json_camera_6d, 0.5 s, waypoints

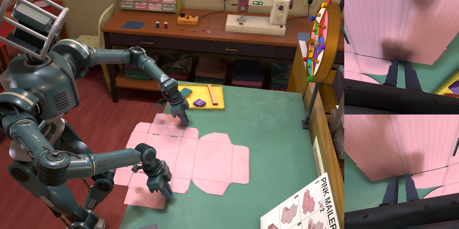R -14 295 1228, 38 78 50, 20 -59 78, 15. L 65 37 1572, 37 78 51, 20 -60 77, 15. Base. Camera 1848, -1 -80 -60
{"right": {"position": [-0.014, 0.295, 1.228], "rotation": [-0.905, 0.194, 0.378, 0.198, -0.595, 0.779], "gripper": 0.015}, "left": {"position": [0.065, 0.037, 1.572], "rotation": [-0.907, 0.182, 0.379, 0.201, -0.602, 0.773], "gripper": 0.015}, "base": [0.000, 0.000, 0.000]}

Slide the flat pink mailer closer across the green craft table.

{"right": {"position": [-0.026, 0.273, 1.231], "rotation": [-0.923, 0.160, 0.351, 0.197, -0.587, 0.785], "gripper": 0.055}, "left": {"position": [0.044, 0.029, 1.555], "rotation": [-0.913, 0.168, 0.372, 0.206, -0.596, 0.776], "gripper": 0.016}, "base": [0.000, 0.000, 0.000]}
